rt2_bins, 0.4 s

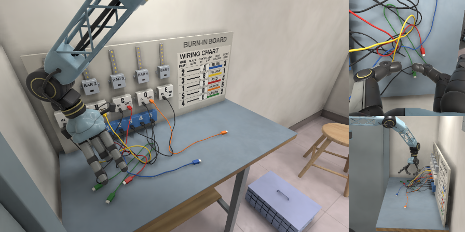R 646 497 94, 0 -29 -96, -97 -21 6, 22, tips 0 -24 158, 30 125 157, 0 21 160, -30 125 157. Camera 147 392 505, 83 -22 -51, -27 -96 -3

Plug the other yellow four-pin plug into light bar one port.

0 144 135 110 132 127 108 218 128 128 128 128 128 128 128 128 128 128 128 128
